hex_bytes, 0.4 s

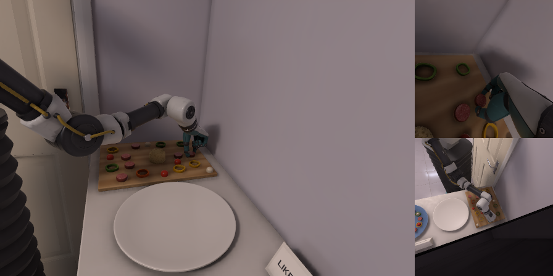R -19 401 793, 0 100 0, 51 0 86, 18, tips 15 24 124, 15 69 126, 6 43 74, -10 40 66, -21 39 60. Base. Camera 432, 4 39 92, 99 -11 0

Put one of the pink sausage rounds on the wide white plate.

7EA7E3761800800800FC48008387F57FF7E07EB8018007E38008007E07FB7FF7E2800800800
